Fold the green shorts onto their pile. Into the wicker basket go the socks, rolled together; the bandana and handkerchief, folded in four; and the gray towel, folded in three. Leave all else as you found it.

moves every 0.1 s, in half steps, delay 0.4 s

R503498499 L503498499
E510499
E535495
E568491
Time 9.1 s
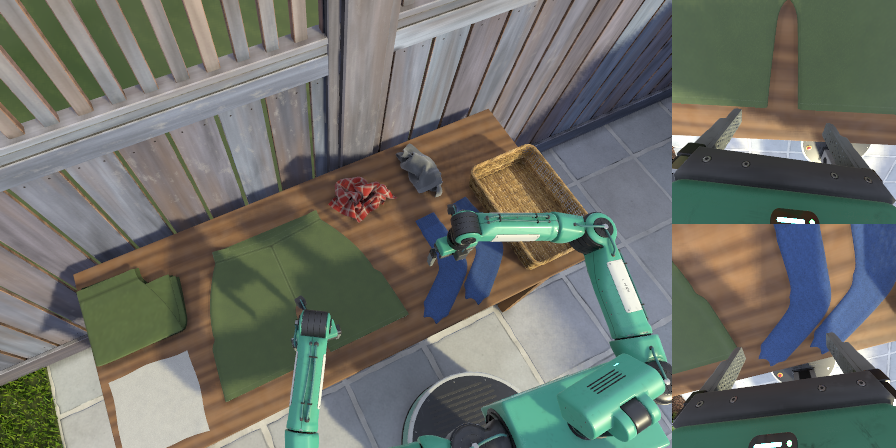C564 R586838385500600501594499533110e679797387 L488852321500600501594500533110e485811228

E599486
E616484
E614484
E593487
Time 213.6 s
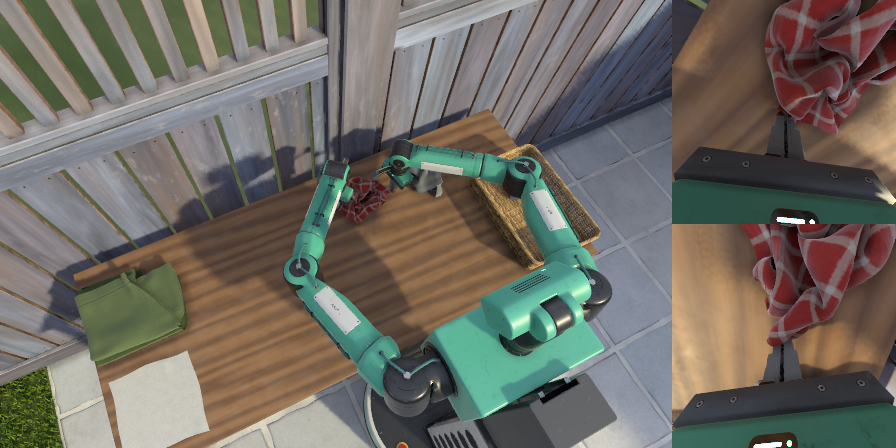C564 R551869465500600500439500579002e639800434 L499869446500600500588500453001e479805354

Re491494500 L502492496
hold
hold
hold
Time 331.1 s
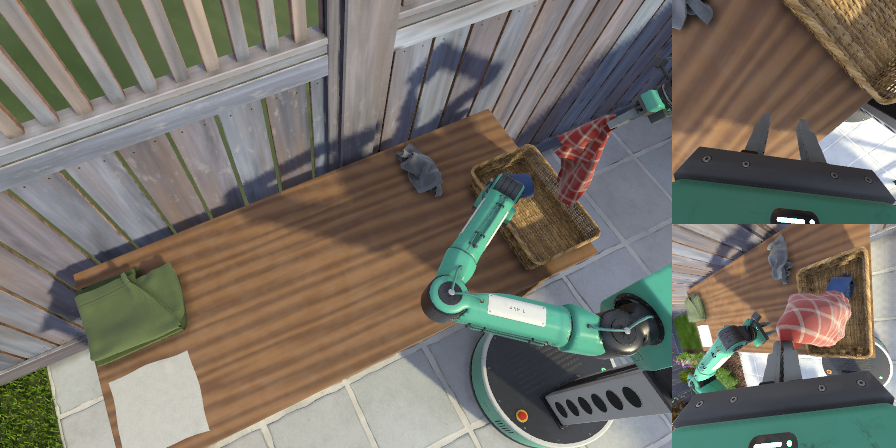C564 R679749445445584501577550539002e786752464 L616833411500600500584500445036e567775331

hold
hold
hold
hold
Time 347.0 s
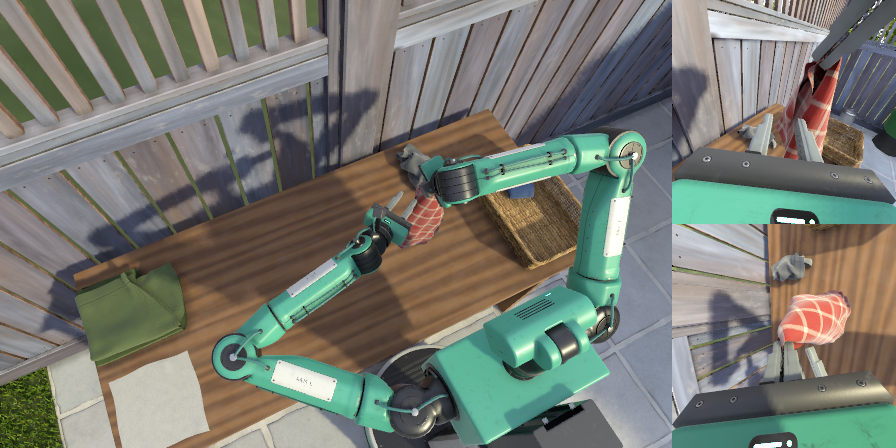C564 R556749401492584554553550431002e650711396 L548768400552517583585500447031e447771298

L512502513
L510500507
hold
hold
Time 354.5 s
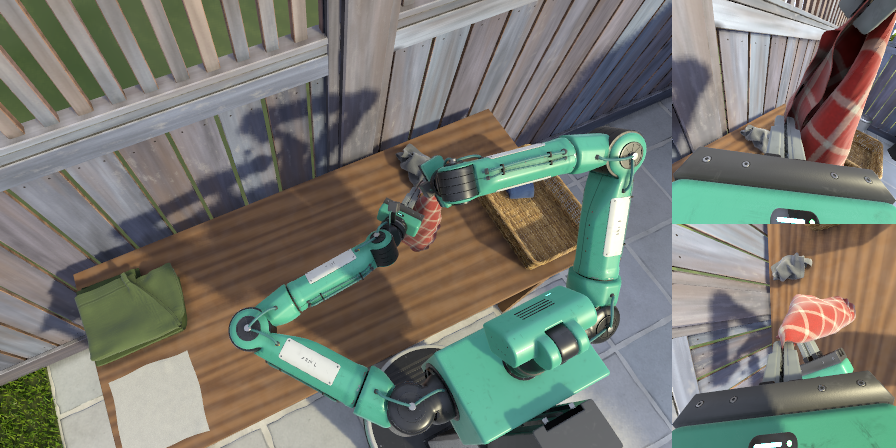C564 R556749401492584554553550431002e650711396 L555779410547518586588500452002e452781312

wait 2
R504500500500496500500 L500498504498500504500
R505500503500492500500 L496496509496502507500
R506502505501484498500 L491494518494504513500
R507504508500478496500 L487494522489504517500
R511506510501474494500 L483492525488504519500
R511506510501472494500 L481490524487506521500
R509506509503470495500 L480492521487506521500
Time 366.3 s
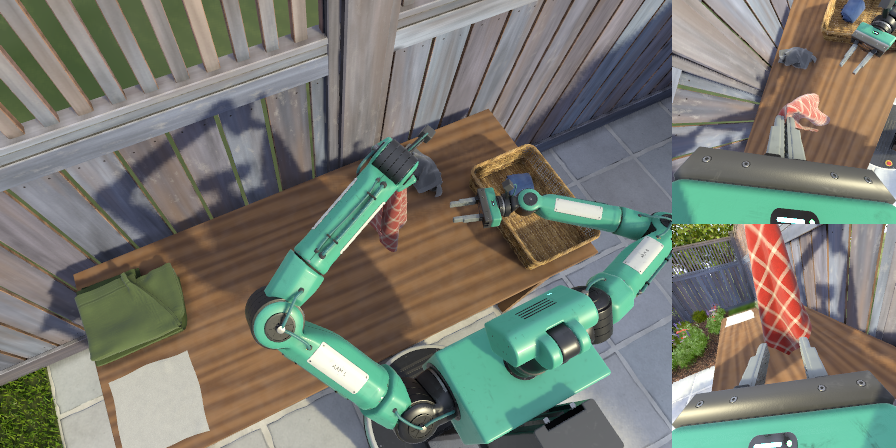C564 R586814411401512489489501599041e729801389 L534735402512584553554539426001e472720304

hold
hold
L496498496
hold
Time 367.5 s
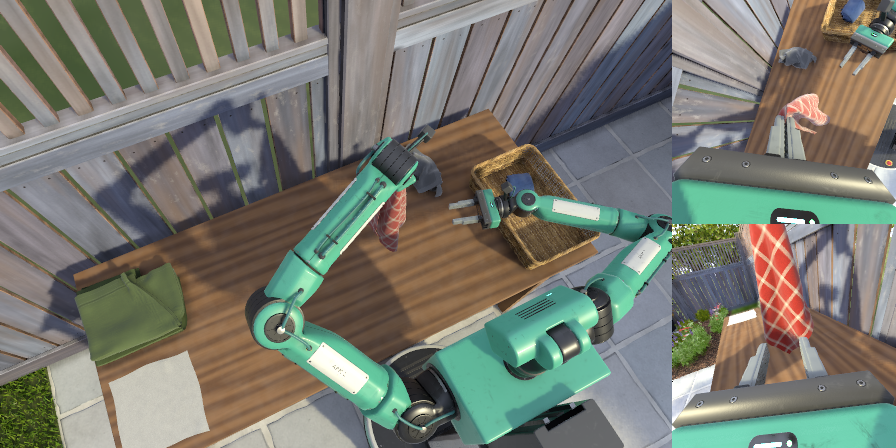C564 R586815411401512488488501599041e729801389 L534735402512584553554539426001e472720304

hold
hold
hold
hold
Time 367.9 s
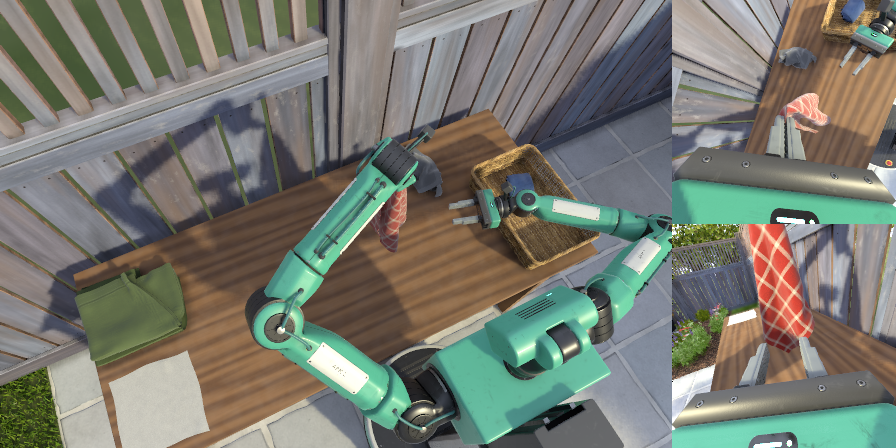C564 R586815411401512488488501599041e729801389 L534735402512584553554539426001e472720304

hold
hold
hold
hold
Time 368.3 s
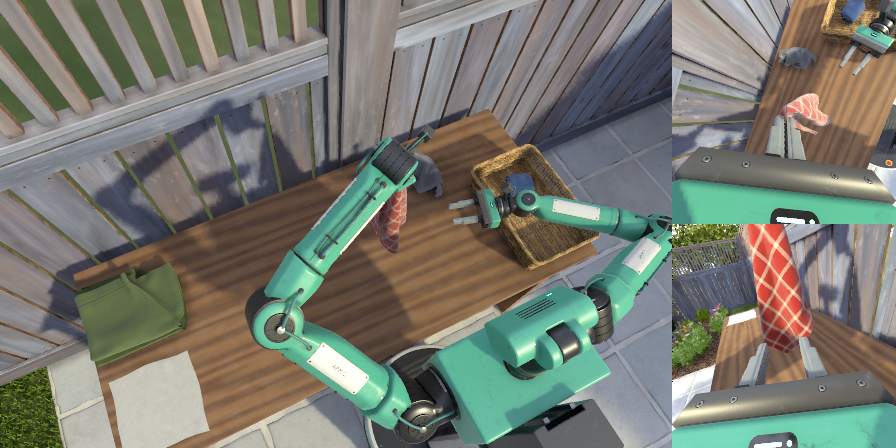C564 R586815411401512488488501599041e729801389 L534735402512584553554539426001e472720304

hold
hold
hold
hold
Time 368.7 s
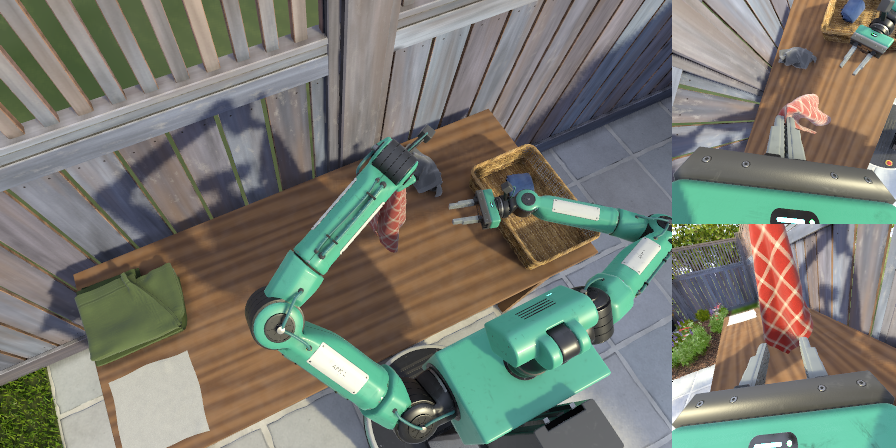C564 R586815411401512488488501599041e729801389 L534735402512584553554539426001e472720304

hold
hold
hold
hold
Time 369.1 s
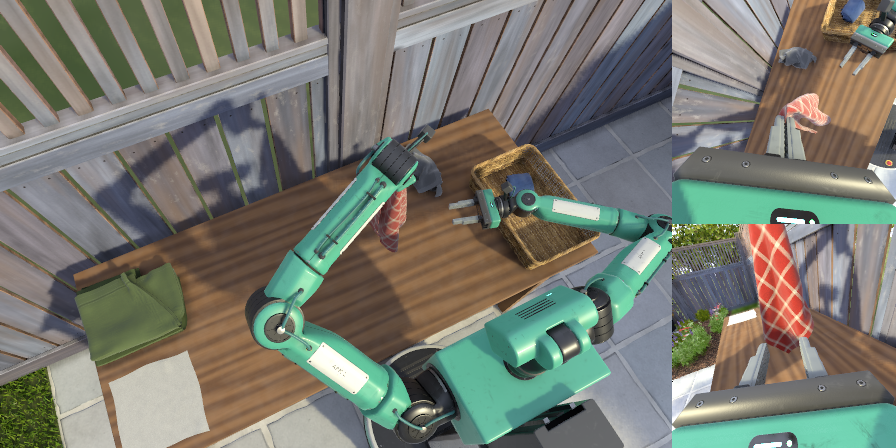C564 R586815411401512488488501599041e729801389 L534735402512584553554539426001e472720304

hold
R497498496 L500498496500496500500
R493498492502500501497 L500498496500490500500
R487496489502502501497e490514506 L499498497500484500500
R482496487501504498500e488512510 L499498497502480501500e515482496
R479498485501504498500e486502515 L499498497502476501500
R479496483501504498500e486498515 L500498496500474500500
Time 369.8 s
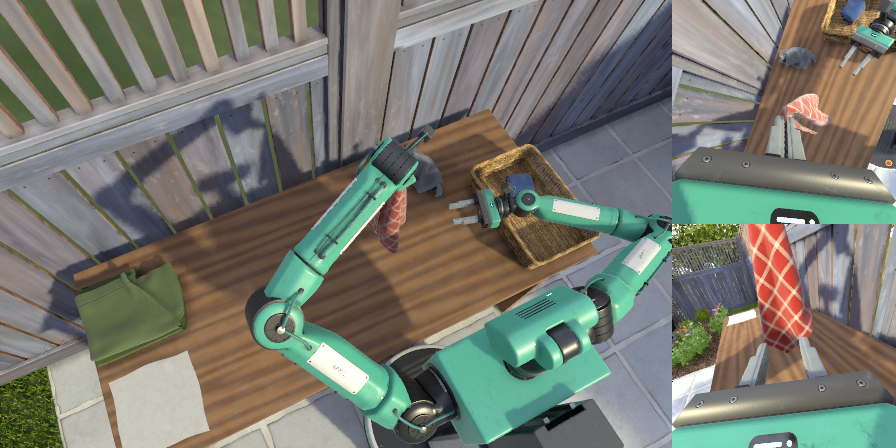C564 R586815411401512488488501599041e729802389 L534735402511584553556539427001e472719304

R479496483500504500500e486500515 L497498496500474500500
R479496485500504500500 L499498497500474500500
R476498486501504498500 L499498497500474500500
R477496484501504498500 L499498497500474500500
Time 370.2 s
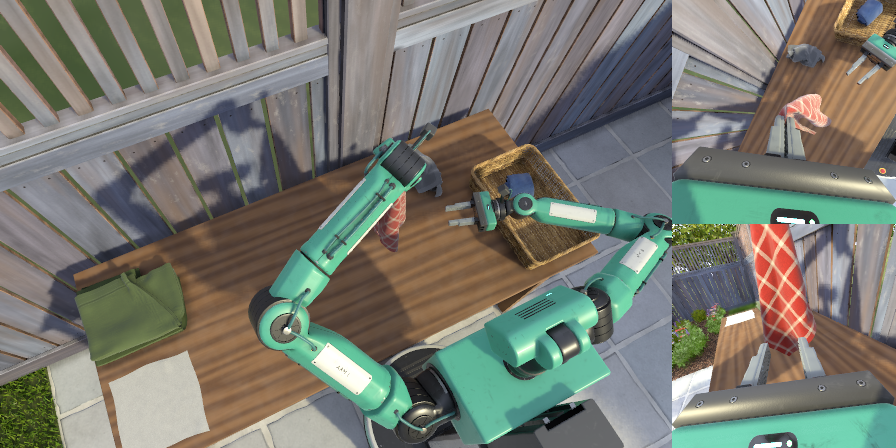C564 R582815409401513490490500600038e726803391 L534735402502584554566539436001e476715303

R479496485500504500500 L498498495502474501500
R479496485500504500497 L498498495502472501500e526478502
R478496482500504500497 L500498496500472500500
R478496482501504498500 L500498496500474500500
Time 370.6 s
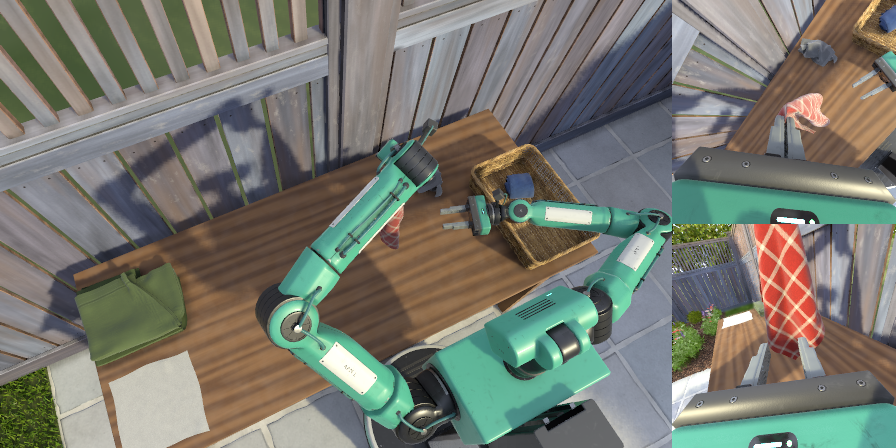C564 R577815406401513493493500600038e723800395 L534735402492584553577539450001e480711304

R477498484 L498498495500474500500
R477496484500502500500 L497498496500474500500
R478498482 L499498497500474500500e530482508
R478496482 L500498496502474501500
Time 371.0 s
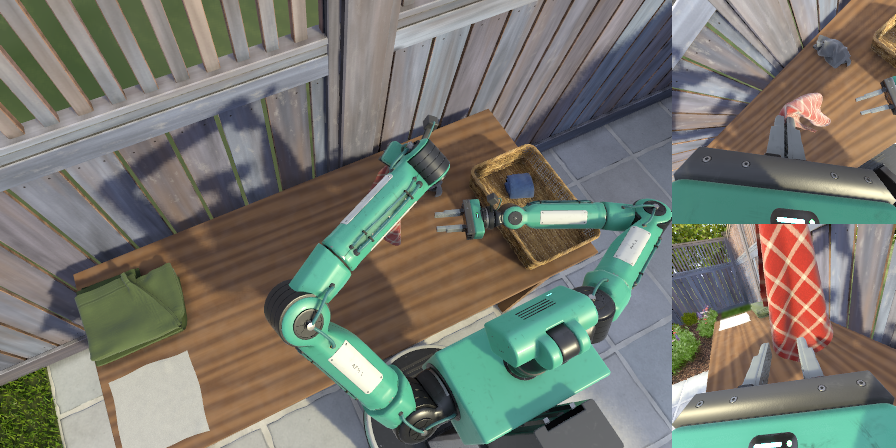C564 R572814403401513496496500600035e719793401 L534735402482584551586539466001e486707304

R478496482 L500498496502474501500
R478496482 L497498496500472500500
R477498484 L497498496500472500500
R477498484 L499498497500474500500
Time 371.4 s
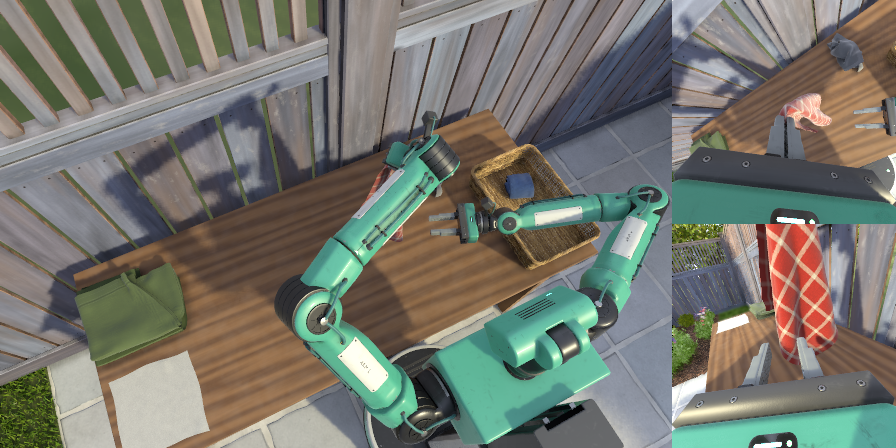C564 R568814400401513497497500600035e713786406 L534735402472584546591539483001e491703305

R478496482 L500498496500474500500
R478496482 L498498495500474500500e532490512
R478498482 L500498496502474501500
R478496482 L500496496502474501500
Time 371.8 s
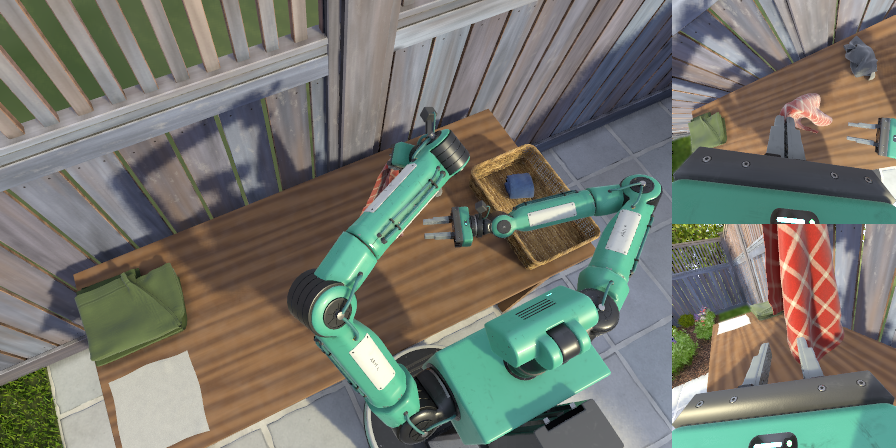C564 R564813397401513497497500600035e708782410 L534735402464584541592539499001e496701307

R479496483 L500498496500474500500
R481498484501500498500 L499500497500476500500
R484498487 L499500497500482500500
R489496490 L500498496500488500500
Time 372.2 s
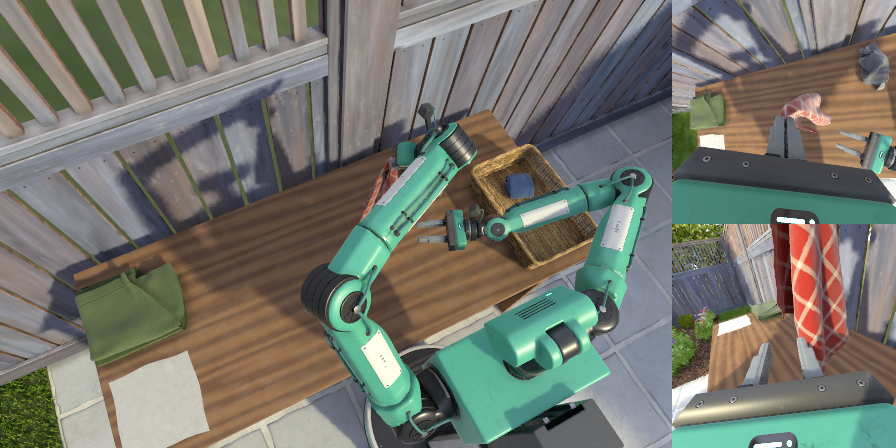C564 R558813394401513497497500600035e699778414 L534735402457584533590539519001e503699309

R495498493
L498498495
hold
hold
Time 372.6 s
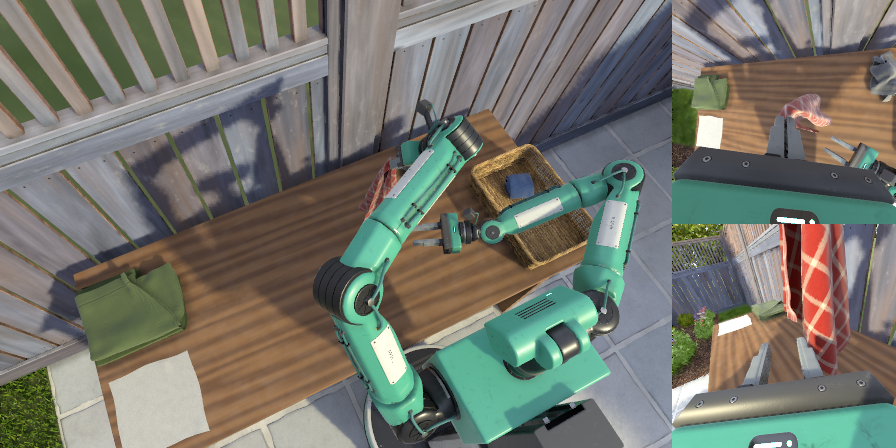C564 R555813392401514497497499600035e695775416 L534735402452584526586539532001e507698312

hold
hold
R499498497
hold
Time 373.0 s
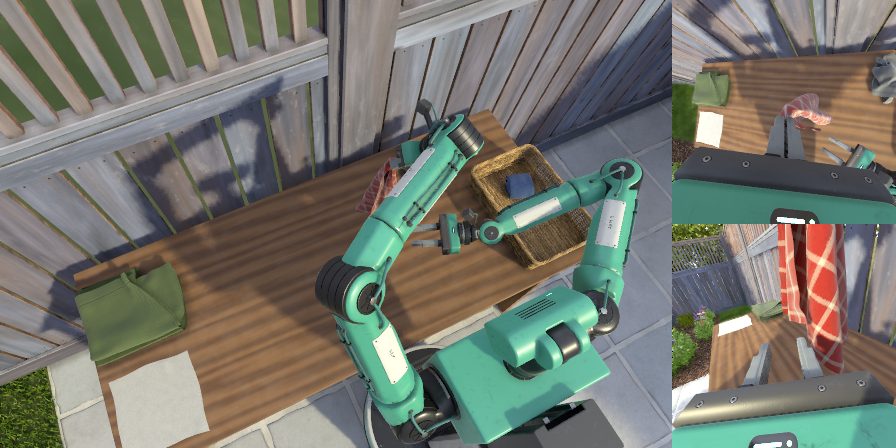C564 R554813391401514497497499600035e694775417 L534735402452584525586539533001e507698312

hold
hold
hold
hold
hold
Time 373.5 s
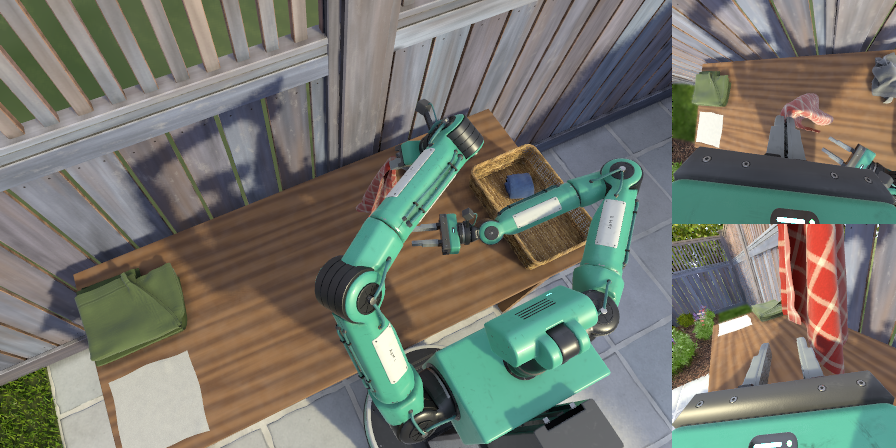C564 R554813391401514497497499600035e694775417 L534735402452584525586539533001e507698312

hold
hold
hold
hold
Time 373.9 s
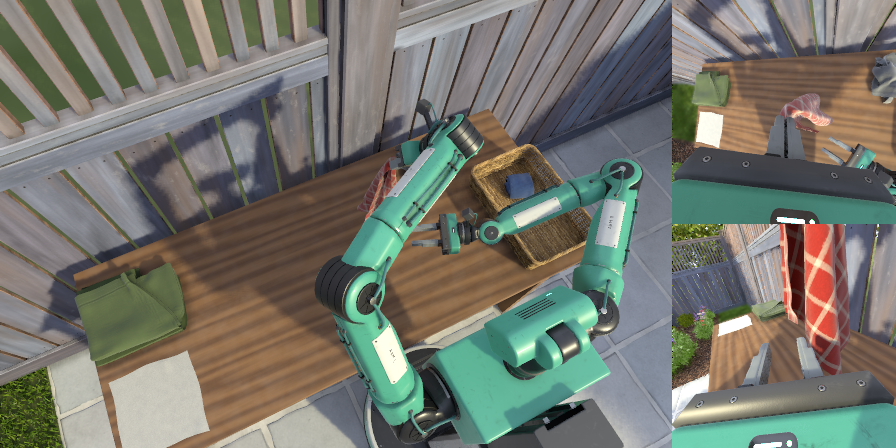C564 R554813391401514497497499600035e694775417 L534735402452584525586539533001e507698312

hold
hold
hold
hold
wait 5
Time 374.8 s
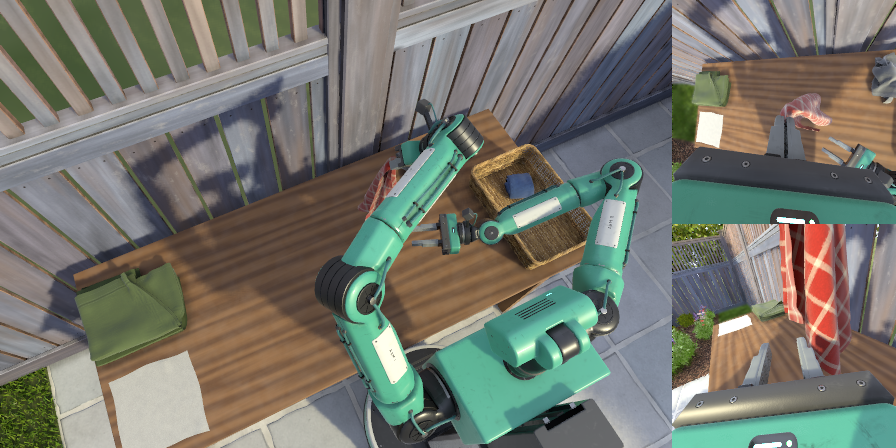C564 R554813391401514497497499600035e694775417 L534735402452584525586539533001e507698312

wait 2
R496496498
R493494501500502500497
R487490504
R481488506
R479488507
R479488507500500500495
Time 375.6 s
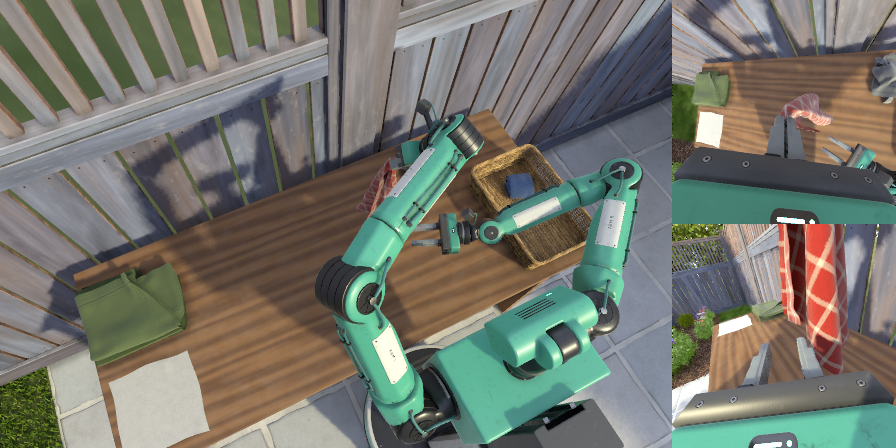C564 R554812391401514498498499600032e693774417 L534735402452584525586539533001e507698312

R478488509
R478488509
R475492505
R474496503500500500500
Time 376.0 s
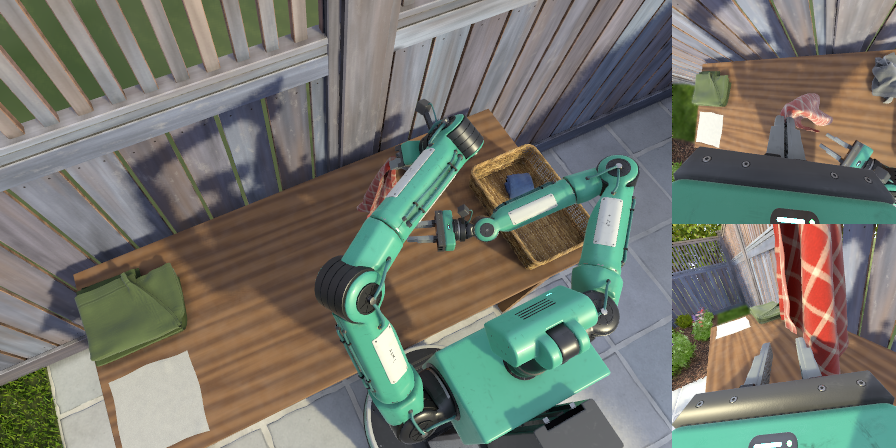C564 R550810393401514498498500600027e689772418 L534735402452584525586539533001e507698312

R473498500
R477500497
R484500496
R488500496
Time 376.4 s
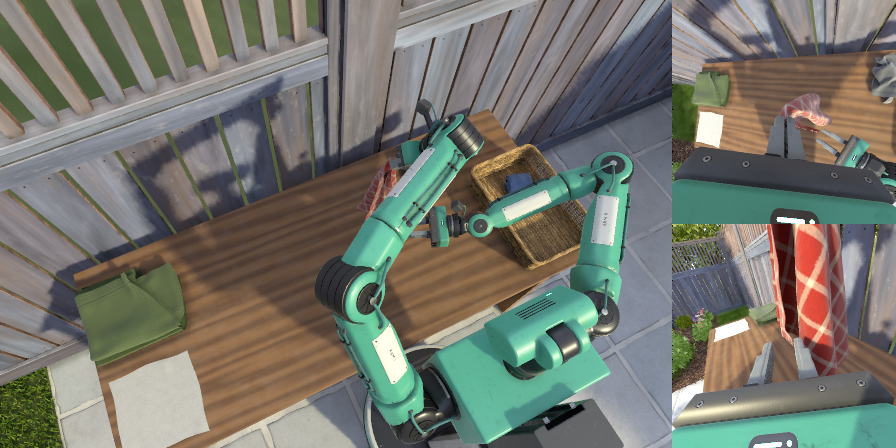C564 R545809395401514498498500600027e684771420 L534735402452584525586539533001e507698312

hold
hold
hold
hold
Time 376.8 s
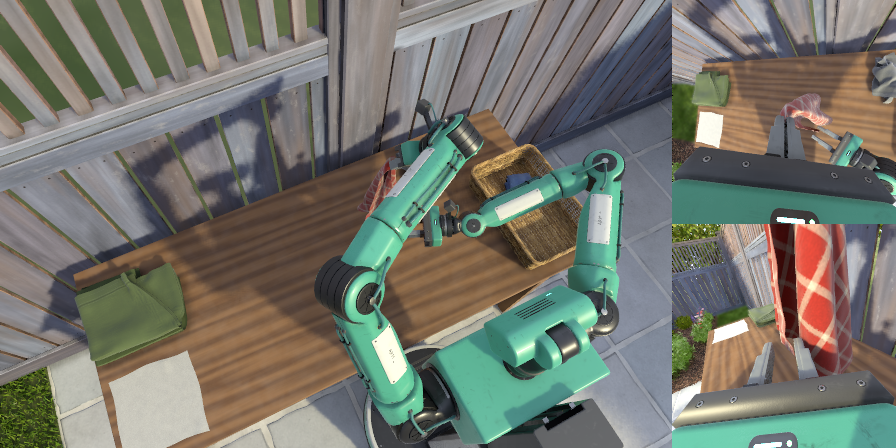C564 R541809395401514498498500600027e680770421 L534735402452584525586539533001e507698312

R498498499500500500490
R499498502500500500482
hold
R499500502500500500492
hold
R499498502
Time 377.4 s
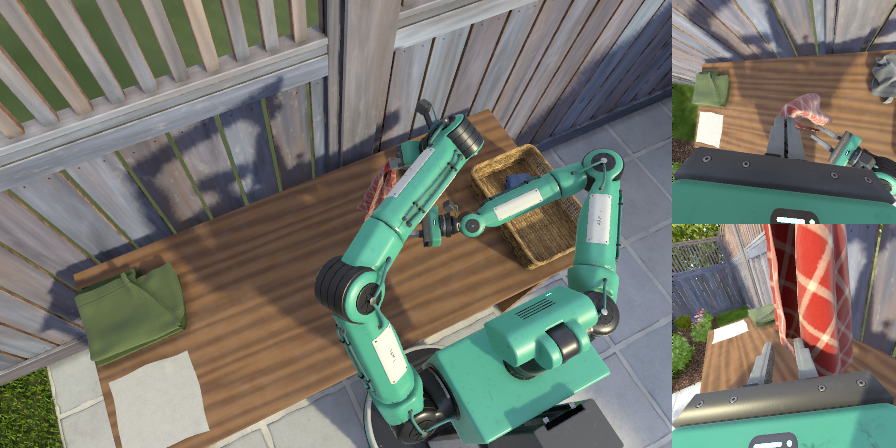C564 R541809396401514498498500600024e680770421 L534735402452584525586539533001e507698312

hold
R498498499
hold
hold
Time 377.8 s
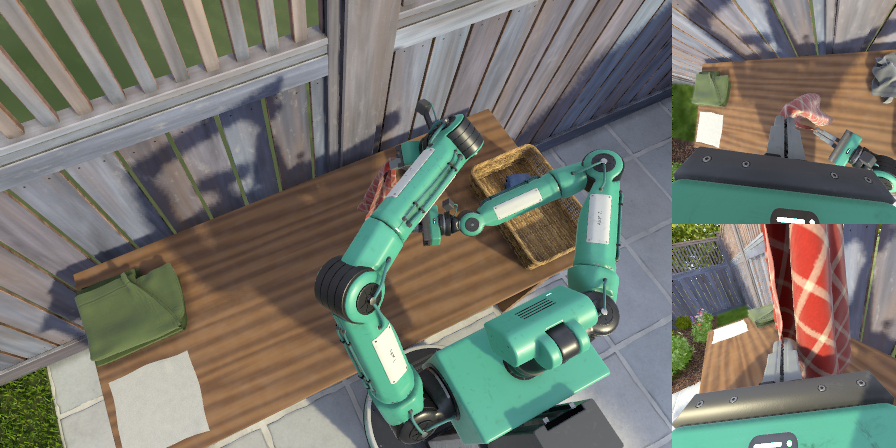C564 R541809396401514498498500600002e680771421 L534735402452584525586539533001e507698312

hold
hold
R500498496501500498500 L496500496500504500500
R504498493500502496500 L492500494498510499500
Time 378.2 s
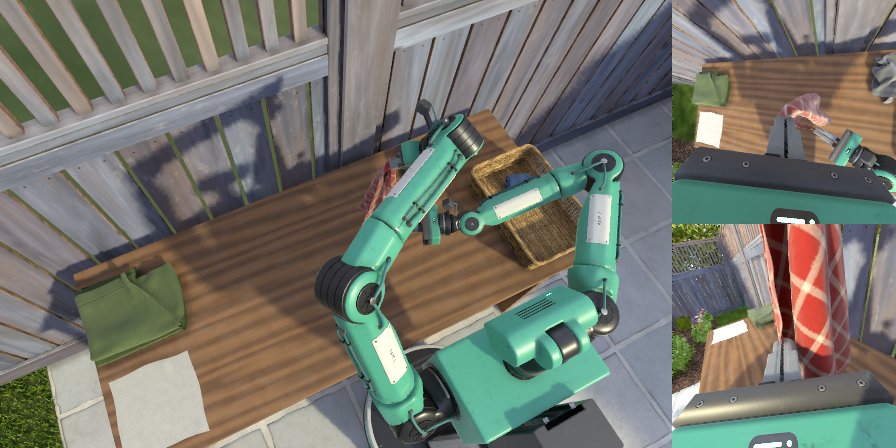C564 R540809397401514498498500600002e680771421 L534735402452584525586539533001e507698312

R505498489500502491500 L485502490496518500500
R505498485501502489500 L479504489496524500500e467508486
R506498483500502487500 L475506487496528500500e460510482
R510498485500504487500 L473506487494530499500e457514483
R510498485500504487500 L475506487493532501500
R510498485500502487500e477428484 L475506487493532501500
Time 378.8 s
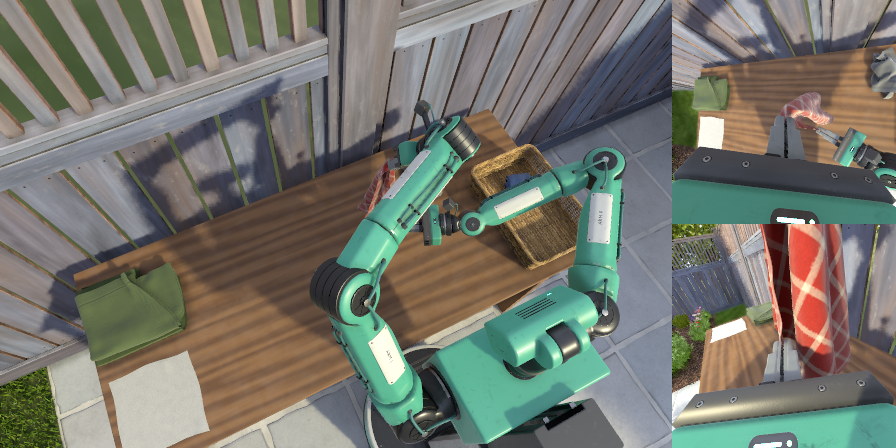C564 R541809396402518499499500600002e678764420 L532736401454585527588540524001e502699309

R510496485501502485500 L475508487493530501500
R512498486501504485500 L475508487494530499500
R510498485501504485500e473428473 L475508487494532499500
R510496485500504487500e467424468 L475508487493532501500
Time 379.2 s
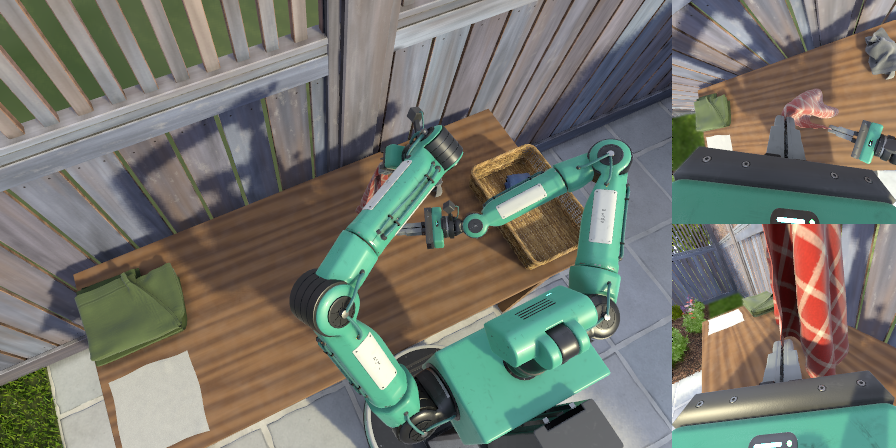C564 R543809393403526501501500600002e676754419 L527737399460586532591541505001e495701306

R512494481499502484500e460410455 L472510488493532501500
R512494481499504484500e455404446 L472512488493530501500
R513492479502504483500e452404436 L472516488494530499500
R513490479502504483500e453408429 L471518490494532499500
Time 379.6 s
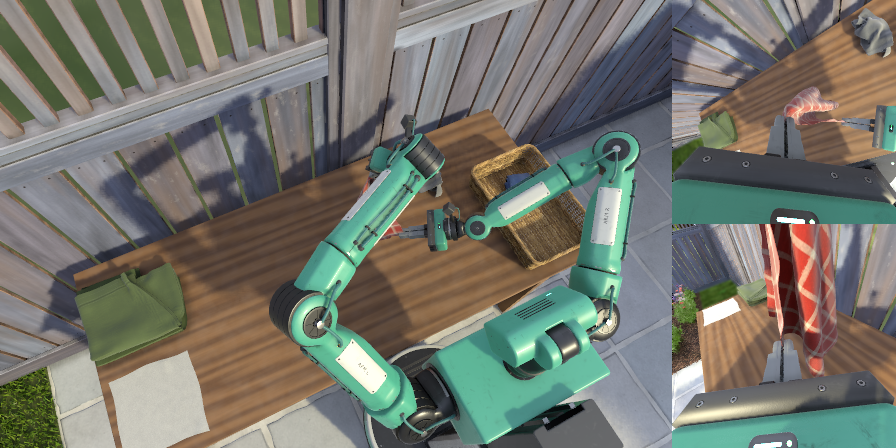C564 R546809391407537504504500600002e669734412 L521740397469588537589541479001e484707302

R513488479500504482500e456416427 L470516489493532501500
R513490479500504482500e460426424 L471516490493530501500
R514490480500504482500e464434424 L474516489493530501500
R514490480500504482500e467442423 L472518488493532501500
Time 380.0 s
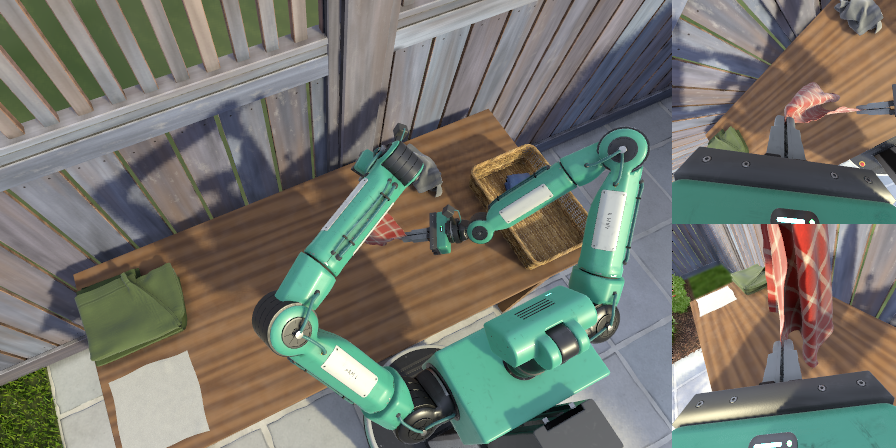C564 R548808388411546506506499600002e662719403 L516742395476589538583540460001e477712299

R514488480501504485500e471450428 L471518490494532499500
R513490482502504483500e476456428 L471518490494530499500
R513488482500504482500e480460425 L471518490493530501500
R513486479499506479500 L472522488493532501500
